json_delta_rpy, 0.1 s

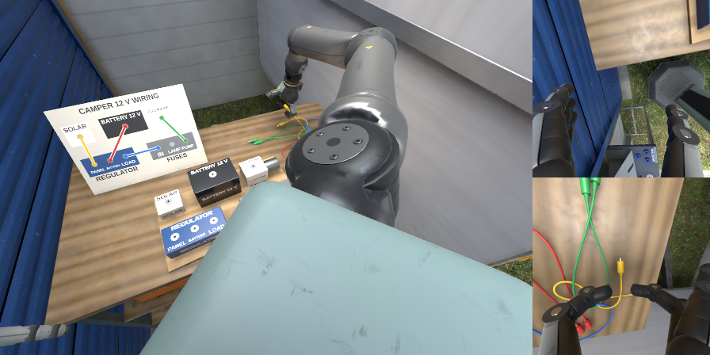R 370 -803 96, 18 -12 -98, 83 -52 21, 23, tips 0 -21 129, 23 103 129, 0 20 131, -23 103 129. L 481 130 220, 17 1 -99, -83 -54 -15, 126, tips 0 76 145, 23 -74 147, 0 -74 147, -23 -74 147. Base. Head -63 54. Camera 87 -69 680, 26 -53 -81, -89 -45 0

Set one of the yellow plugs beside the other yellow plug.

{"right": {"position": {"x": 4.1, "y": -4.0, "z": -14.6}, "rotation": {"roll": 0.1, "pitch": -0.4, "yaw": -1.1}}}
